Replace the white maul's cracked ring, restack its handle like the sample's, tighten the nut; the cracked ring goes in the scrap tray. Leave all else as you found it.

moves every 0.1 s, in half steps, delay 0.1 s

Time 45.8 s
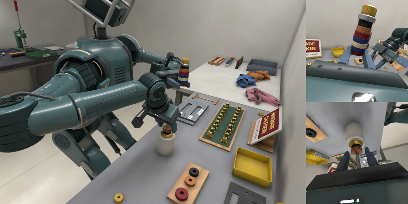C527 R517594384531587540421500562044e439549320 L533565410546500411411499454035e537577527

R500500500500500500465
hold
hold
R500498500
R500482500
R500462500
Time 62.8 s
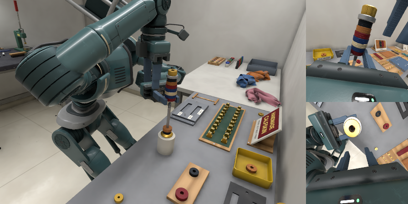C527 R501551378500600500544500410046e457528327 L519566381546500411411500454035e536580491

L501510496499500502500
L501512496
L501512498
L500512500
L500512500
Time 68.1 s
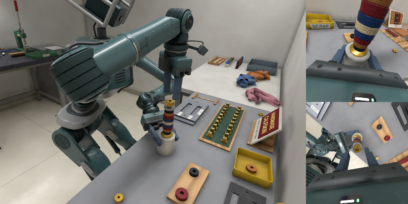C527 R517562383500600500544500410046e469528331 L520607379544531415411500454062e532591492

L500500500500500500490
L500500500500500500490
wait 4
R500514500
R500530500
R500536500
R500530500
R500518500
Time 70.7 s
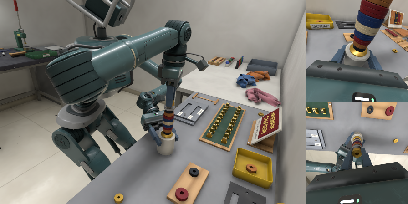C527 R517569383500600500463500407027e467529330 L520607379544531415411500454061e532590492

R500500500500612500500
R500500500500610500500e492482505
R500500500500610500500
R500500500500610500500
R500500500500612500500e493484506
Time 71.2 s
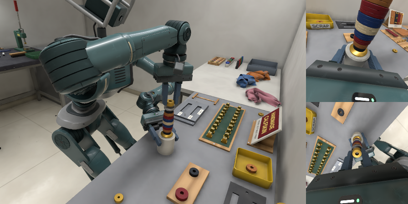C527 R517569383500600500400500494027e464524331 L520607379544531415411500454061e532591492

R500500500500612500500
R500500500500610500500
R500500500502610501500e493480508
R500500500500612500500
R500500500500612500500
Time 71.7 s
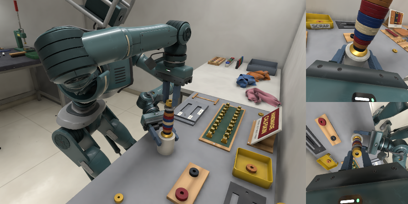C527 R517569383500600500435500576027e463521332 L520607379544531415411500454061e532590492

R500500500500612500500e493482508
R500500500500612500500
R500500500500612500500
R500500500500612500500e489478511
R500500500502610501500e493484508
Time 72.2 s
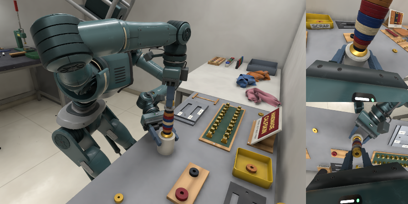C527 R517569383500600500532500595027e461516334 L520607379544531415411500454061e532590492

R500500500500610500500e497494503
R500500500500612500500e501504498
R500500500500612500500
R500500500500612500500e497496501
R500500500500612500500e501502498
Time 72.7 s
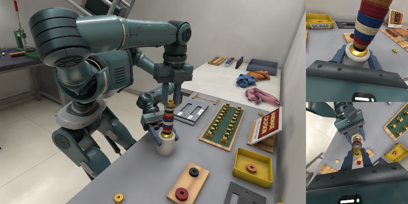C527 R517569383500600500597500522027e460514335 L520607379544531415411500454061e532591492

R500500500500610500500
R500500500500602500513
R500500500500566500500
R500500500500526500500
hold
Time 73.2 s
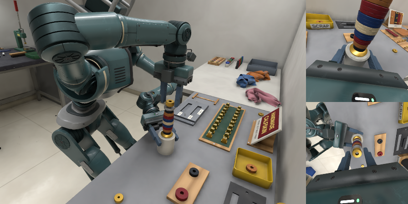C527 R517569383500600500584500445040e459512336 L520607379544531415411500454061e532591492

R500500500500492500500
R500500500500452500500
R500500500500410500500
R500500500500390500500e508520490
R500500500500388500500
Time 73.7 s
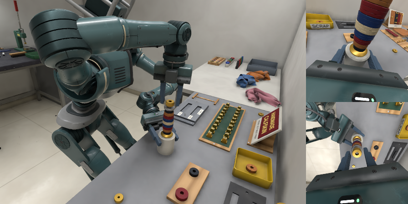C527 R517569383500600500600500496040e460515334 L520607379544531415411500454061e532591492

R500500500500388500500
R501500498500386500500e508518490
R500500500500386500500
R500500500500388500500
R500502500500388500500e507516494
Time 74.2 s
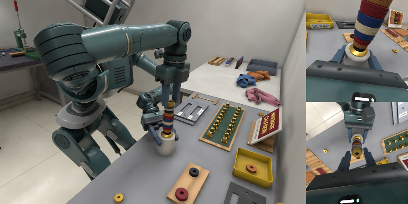C527 R517569383500600500562500578040e462519333 L520607379544531415411500454061e532590492

R500500500500388500500
R500500500500386500500
R500500500502386501500e507516494
R500500500500388500500
R499500502500388500500
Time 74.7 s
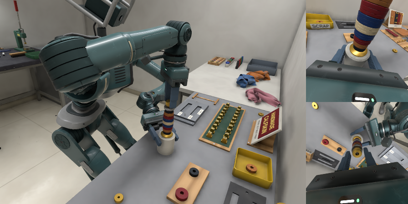C527 R517569383500600500464500593040e465524331 L520607379544531415411500454061e532590492

R500500500500386500500e506514496
R500500500500386500500
R500500500500388500500
R500502500500388500500e505514498
R500500500502388501500
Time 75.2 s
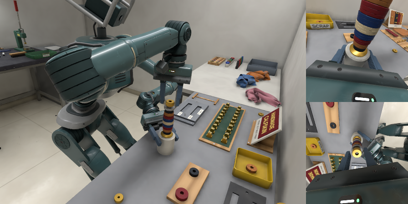C527 R517569383500600499401500516040e467528330 L520607379544531415411500454061e532590492

R500498500500386500500
R500500500500386500500e506514496
R500500500500386500500
R500500500500388500500e505510498
R500500500500388500500
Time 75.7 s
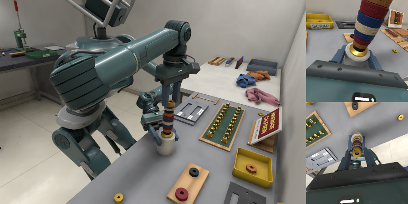C527 R517569383500600500437500422040e468532329 L520607379544531415411500454061e532591492

R500500500500388500500
R500502500500386500500e505514498
R500500500500386500500
R500500500500394500500e504508500
R500500500500434500500
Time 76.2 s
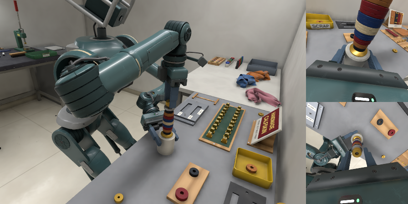C527 R517569383500600500535500406040e470536329 L520607379544531415411500454061e532591492

R499500502500476500500
hold
R500500500500500500460
hold
hold
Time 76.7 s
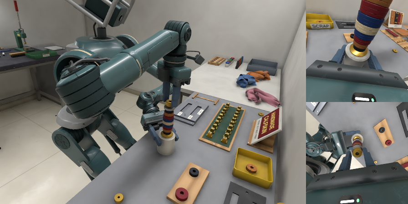C527 R517569383500600500553500415031e470536329 L520607379544531415411500454061e532590492

hold
hold
hold
R500500500500546500500
R500500500500594500500
R500500500500612500500e491486501
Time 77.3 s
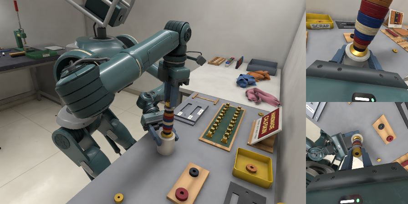C527 R517569383500600500522500403027e470535329 L520607379544531415411500454061e532590492

R500500500500612500500
R500500500500614500500
R500500500500614500500e493484502
R500500500500612500500
R500500500500612500500
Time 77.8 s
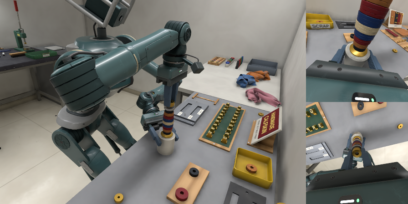C527 R517569383500600500435500424027e468532329 L520607379544531415411500454061e532590492

R500500500500614500500e492484503
R500500500500614500500
R500500500500614500500
R500500500500614500500
R500500500500614500500e492482503
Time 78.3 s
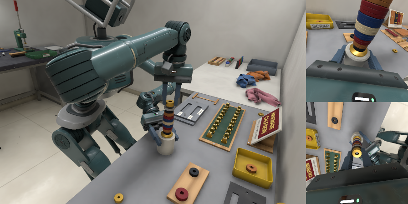C527 R517569383500600500402501519027e467529330 L520607379544531415411500454061e532591492

R500500500502612501500
R500500500500612500500
R500500500500614500500e492484505
R500500500500614500500
R500500500500612500500
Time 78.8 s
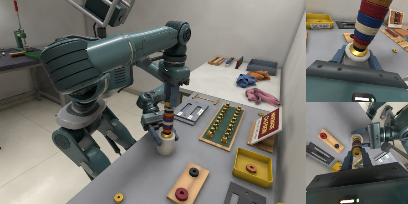C527 R517569383500600500467500594027e465525331 L520607379544531415411500454061e532590492

R500500500502612501500e492482505
R500500500502614501500
R500500500500614500500
R500500500500614500500e491482507
R500500500500612500500
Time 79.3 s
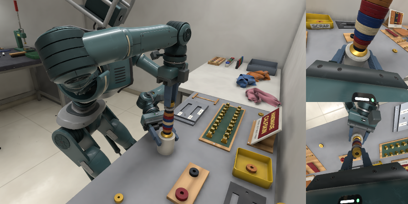C527 R517570383500600500572500569027e462519333 L520607379544531415411500454061e532591492

R500500500500612500500
R500500500500614500500e490478509
R500500500500614500500
R500500500500612500500
R500500500500606500513
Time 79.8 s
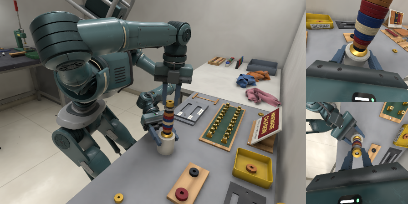C527 R517570383500600500598500482027e460515334 L520607379544531415411500454061e532590492

R500500500500568500500
hold
hold
R500500500500492500500
R500500500500454500500e501504498
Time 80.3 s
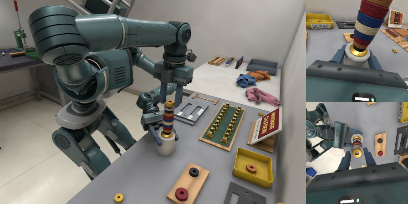C527 R517570383500600500584500445040e459513336 L520607379544531415411500454061e532590492

R500500500500412500500
R500500500500390500500
R500500500500386500500
R500500500500388500500e507516492
R500500500500388500500
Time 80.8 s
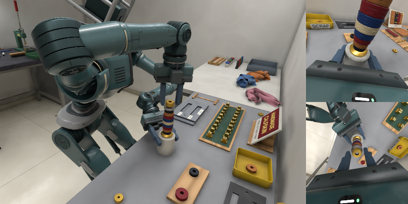C527 R517569383500600500596500527040e461517334 L520607379544531415411500454061e532591492

R500500500500386500500
R500500500500386500500e507518492
R500500500500388500500
R500500500500388500500
R500502500500386500500e507516494
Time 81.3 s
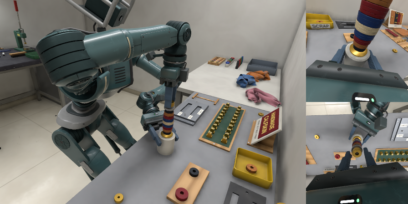C527 R517569383500600500526500597040e463522332 L520607379544531415411500454061e532591492

R500500500500386500500
R500500500500388500500
R500500500502388501500e506514496
R500500500500386500500
R500500500500386500500
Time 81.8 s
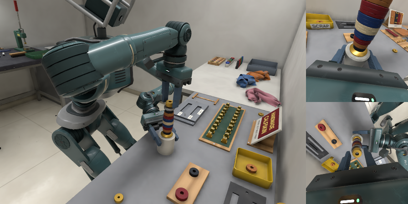C527 R517569383500600500429500571040e465526330 L520607379544531415411500454061e532590492

R500500500500386500500e505512498
R500500500500388500500
R499500502500388500500
R500502500500386500500e505512498
R500500500500386500500
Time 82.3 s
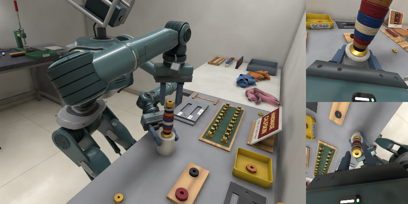C527 R517570383500600500403500474040e467530330 L520607379544531415411500454061e532591492

R500498500500386500500
R500500500500388500500e507512498
R500502500500388500500
R500500500500388500500
R500500500500386500500e505512498
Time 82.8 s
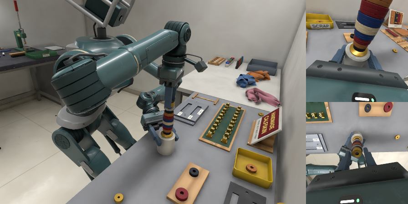C527 R517570383500600500474500404040e469533329 L520607379544531415411500454061e532590492

R500500500500386500500
R500500500500396500500
R500500500500434500500
R500500500500474500500
hold
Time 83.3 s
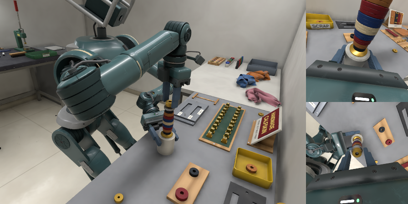C527 R517569383500600500553500415040e471537329 L520607379544531415411500454061e532590492

R500500500500500500461
hold
hold
hold
hold
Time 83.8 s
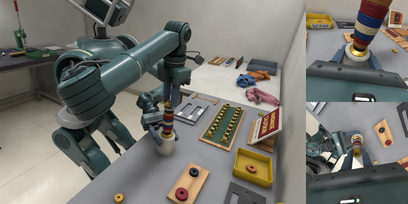C527 R517569383500600500553500415027e471537329 L520607379544531415411500454061e532590492

hold
R500500500500548500500e493486502
R500500500500594500500
R500500500500612500500
R500500500500612500500
R500500500500614500500e493486502
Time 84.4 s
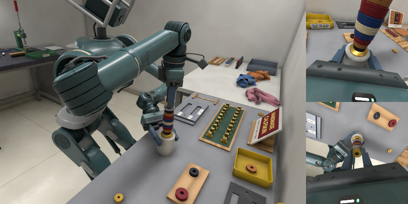C527 R517570383500600500491500400027e469535329 L520607379544531415411500454061e532590492

R500500500500612500500
R500500500500612500500
R500500500499614502500e493484502
R500500500500614500500
R500500500500614500500
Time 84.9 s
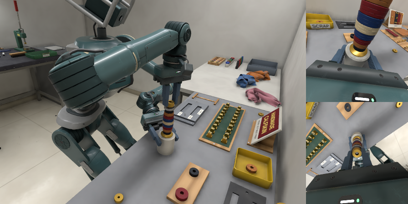C527 R517570383500600500409500458027e468531329 L520607379544531415411500454061e532590492

R500500500502612501500e492486503
R500500500500614500500
R500500500500614500500
R500500500499612502500e494482504
R500500500500612500500
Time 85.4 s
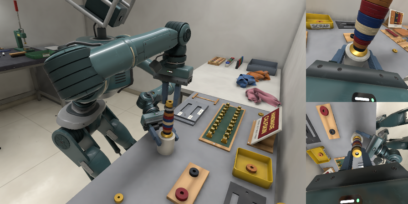C527 R517570383500600500418500557027e466528330 L520607379544531415411500454061e532591492

R500500500500614500500
R500500500502614501500
R500500500500614500500e492482505
R500500500500612500500
R500500500500612500500
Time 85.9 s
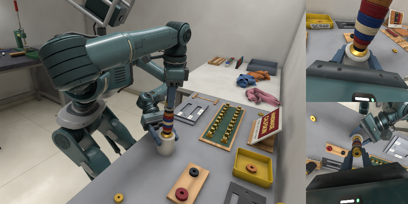C527 R517570383500600500508500600027e464523331 L520607379544531415411500454061e532590492

R500500500500614500500e491480507
R500500500500614500500
R500500500500612500500
R500500500500612500500e491482507
R500500500500614500500
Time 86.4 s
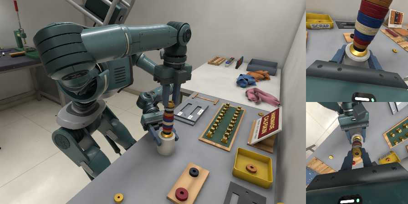C527 R517570383500600500590500543027e462519333 L520607379544531415411500454061e532590492

R500500500500614500500
R500500500500614500500e489478511
R500500500500606500513
R500500500500566500500
R500500500500524500500
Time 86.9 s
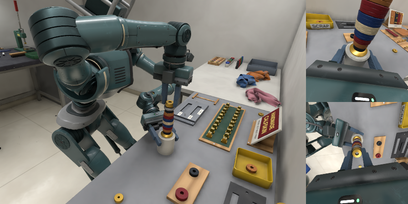C527 R517570383500600500586500449033e460514335 L520607379544531415411500454061e532591492

R500500500500504500500
R500500500500492500500
R500500500500454500500
R500500500500412500500e507514492
R500500500500390500500
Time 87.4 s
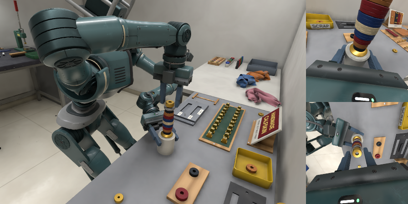C527 R517570383500600500594500465040e460514335 L520607379544531415411500454061e532591492

R500500500500386500500
R500502500500388500500e508520490
R500500500500388500500
R500500500500386500500
R500500500500386500500e507516494
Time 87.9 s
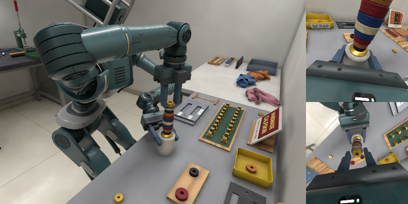C527 R517570383500600500577500563040e462519333 L520607379544531415411500454061e532590492

R500500500500388500500
R500500500500388500500
R500500500500386500500e505516493
R500500500500386500500
R500500500500388500500
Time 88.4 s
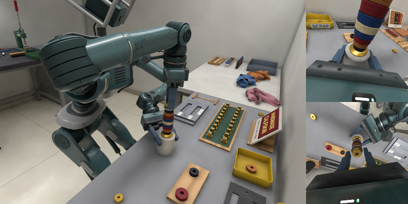C527 R517570383500600499484501599040e464524331 L520607379544531415411500454061e532591492

R500500500502388501500e506514496
R500500500502388501500
R500500500500386500500
R500500500501386498500e505512498
R500500500500386500500
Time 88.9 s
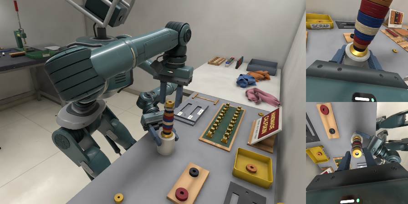C527 R517570383500600500403500526040e467529330 L520607379544531415411500454061e532591492

R500500500500388500500
R500502500500388500500e505512498
R500500500500388500500
R500500500500386500500
R500500500500386500500e507512498
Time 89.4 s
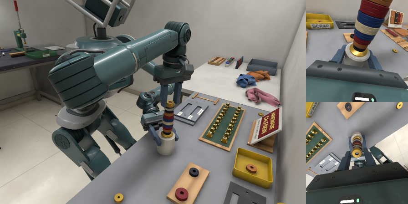C527 R517570383500600500422500437040e468531329 L520607379544531415411500454061e532591492

R500500500500388500500
R500500500500388500500
R500502500500386500500e504510500
R500500500500386500500
R499500502500396500500
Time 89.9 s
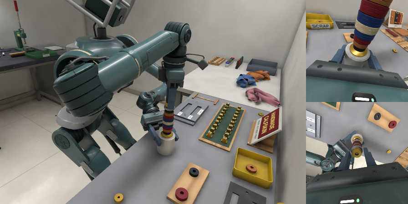C527 R517570383500600500515500401040e470535329 L520607379544531415411500454061e532590492

R500500500500434500500
R500500500
R500500500500496500500
R500500500500500500461
hold
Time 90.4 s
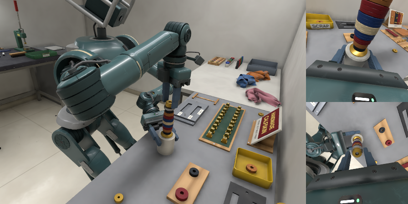C527 R517570383500600500553500415040e471537329 L520607379544531415411500454061e532591492

R500500500
hold
hold
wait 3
R500500500500546500500e496490500
R500500500500592500500
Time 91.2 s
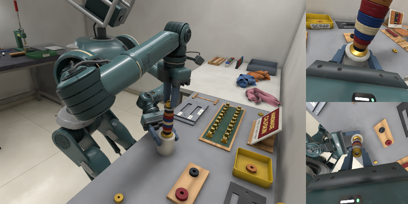C527 R517570383500600500553500415027e471537329 L520607379544531415411500454061e532591492

R500500500500612500500
R500500500500612500500e493486502
R500500500500612500500
R500500500500614500500
R500500500500614500500e493486502
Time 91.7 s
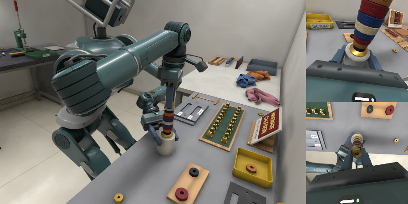C527 R517570383500600500461500408027e469533329 L520607379544531415411500454061e532590492

R500500500500614500500
R500500500500614500500
R500500500502612501500e492484503
R500500500502612501500
R500500500500614500500
